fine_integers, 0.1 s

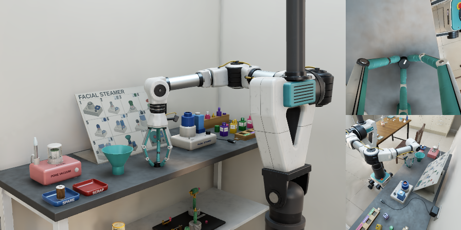R 535 69 15, 0 0 -100, -72 70 0, 23, tips 0 -15 200, 15 9 200, -18 10 200. Camera -630 1039 533, 73 -65 -21, -67 -74 0
53520,6873,1523,12181,-28940,-8,2288,0,-1537,20022,1518,872,20025,-1793,1023,19993

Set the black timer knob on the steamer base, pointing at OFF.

53535,6794,1578,12117,-28964,-18,724,0,-1039,19822,819,475,19775,-1146,627,19743
